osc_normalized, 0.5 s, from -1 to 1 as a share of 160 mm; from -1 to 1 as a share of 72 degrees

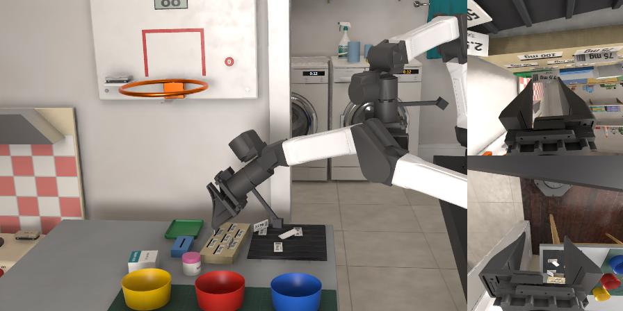R 268 -59 200, -4 -2 -100, -3 100 -2, 75. L 710 76 49, 78 -2 -62, 1 100 -1, 49. Camera 335 1395 603, 23 -93 -27, -97 -23 -3

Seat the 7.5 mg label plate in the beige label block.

[0.000, 0.000, 0.000, 0.000, 0.000, 0.000, -1.00, 0.000, -0.006, -0.036, -0.004, -0.001, -0.002, -0.03]
